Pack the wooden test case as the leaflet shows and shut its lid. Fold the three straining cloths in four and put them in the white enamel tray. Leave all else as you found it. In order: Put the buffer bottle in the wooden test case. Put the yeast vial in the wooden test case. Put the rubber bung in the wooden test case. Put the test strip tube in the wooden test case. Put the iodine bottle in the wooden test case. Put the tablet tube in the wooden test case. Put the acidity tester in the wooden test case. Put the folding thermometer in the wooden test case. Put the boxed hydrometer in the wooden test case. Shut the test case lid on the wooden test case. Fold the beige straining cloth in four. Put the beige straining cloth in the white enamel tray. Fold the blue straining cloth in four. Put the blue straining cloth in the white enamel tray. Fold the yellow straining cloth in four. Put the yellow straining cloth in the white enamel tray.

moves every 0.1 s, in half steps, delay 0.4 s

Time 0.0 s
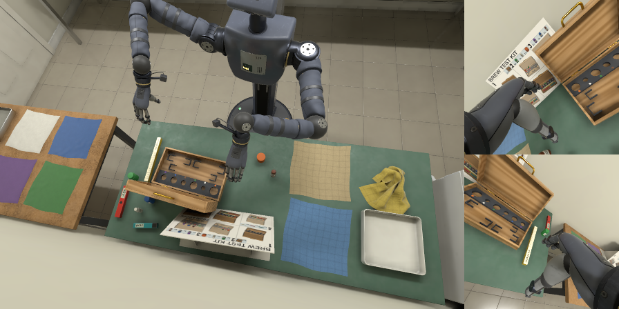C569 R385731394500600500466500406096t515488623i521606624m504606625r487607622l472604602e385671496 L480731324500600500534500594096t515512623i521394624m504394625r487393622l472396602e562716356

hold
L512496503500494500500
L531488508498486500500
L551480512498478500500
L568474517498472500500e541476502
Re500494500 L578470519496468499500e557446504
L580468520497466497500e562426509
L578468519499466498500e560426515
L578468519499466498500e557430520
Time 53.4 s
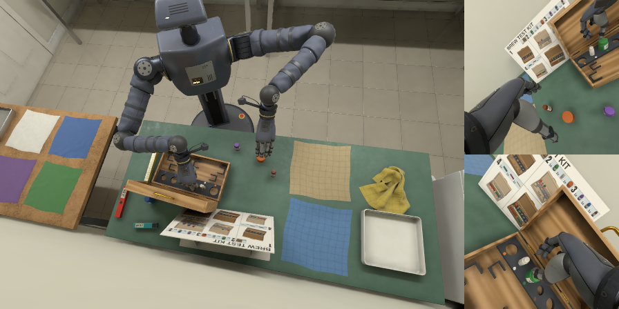C569 R432756316500600500515500401029t515525624i524569625m507568625r490540566l479539560e354732359 L509733350500600500517500598096t515512623i521394624m504394625r487393622l472396602e569676432

R418492533500486498500
R418492533502486499500
R416492531502486499500
R417492529500484498500
R418492531500484498500
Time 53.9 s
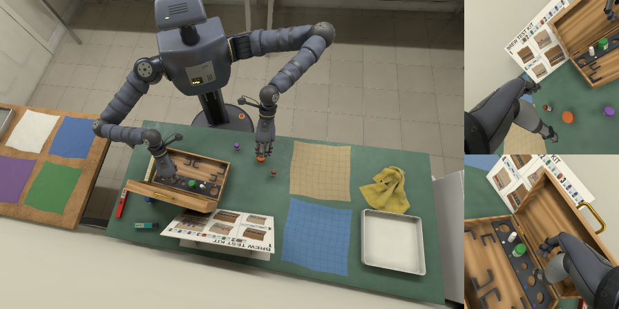C569 R409753325502600500528500404029t515525624i524569625m507568625r490540566l479539560e330727374 L509733350500600500517500598096t515512623i521394624m504394625r487393622l472396602e569676432

R419492529500486498500
R418492525500486498500
R420496517503484497500
R424500506503482497500
R425502494505476497500e498476534
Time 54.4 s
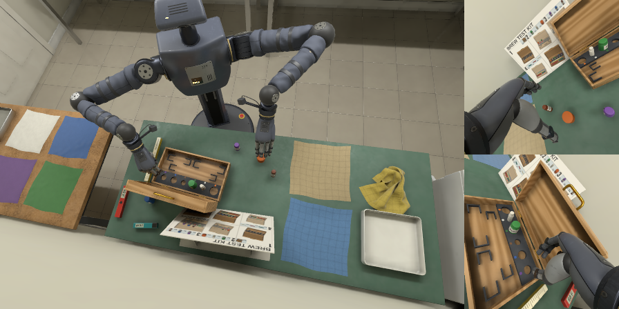C569 R386751334503600501542500409029t515525624i524569625m507568625r490540566l479539560e310710399 L508732350500600500517500598096t515512623i521394624m504394625r487393622l472396602e569676432

R428504484505470497500e499498512
R432506475505466495500e500512492
R435508470505464495500e499528477
R438508466505464495500
R441510463503466495500
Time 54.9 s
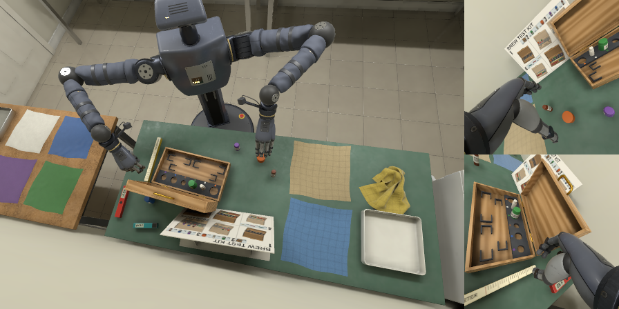C569 R365751336505600505558501418029t515525624i524569625m507568625r490540566l479539560e305693419 L509732350500600500517500598096t515512623i521394624m504394625r487393622l472396602e569676432

R450516459505466497500
R462520452505468497500
R479530443505470497500
R495536437504474499500
R506538435504478501500
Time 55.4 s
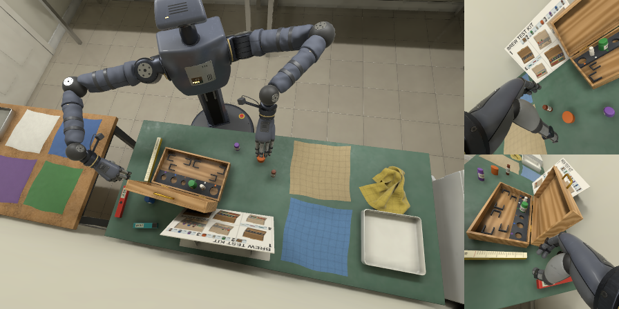C569 R347753327508599512581500441029t515525624i524569625m507568625r490540566l479539560e306700412 L508732350500600500517500598096t515512623i521394624m504394625r487393622l472396602e569676432

R510536441504480501500
R511528453502484500500
R509522465502488500500
R503512480
R502502492500498500500
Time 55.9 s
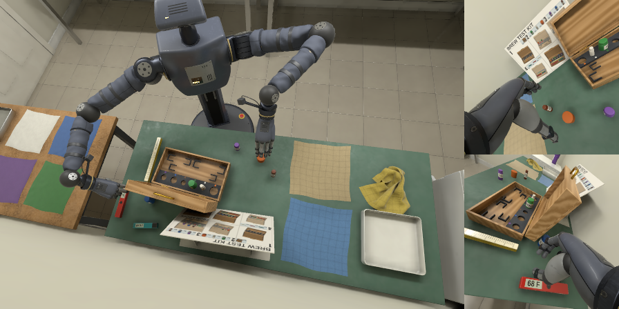C569 R344762311507598518593500464029t515525624i524569625m507568625r490540566l479539560e316716388 L508732350500600500517500598096t515512623i521394624m504394625r487393622l472396602e569676432

R500500500
hold
hold
hold
Li501500500r500516501l500505502
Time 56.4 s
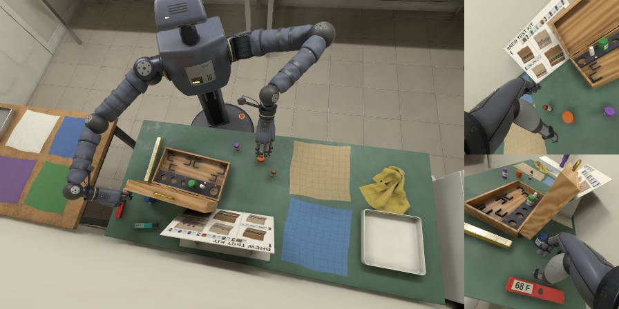C569 R346766304506598520596500472029t515525624i524569625m507568625r490540566l479539560e326720376 L508732350500600500517500598096t515512623i521394624m504394625r487393622l472396602e569676432

Li502500500m501500500r500544493l502529507
Li502500500m502500500r502561465l506557491
Lr503546448l507557463
Lr502517459l504531455
Lr501503483l500507469
Ll500500490
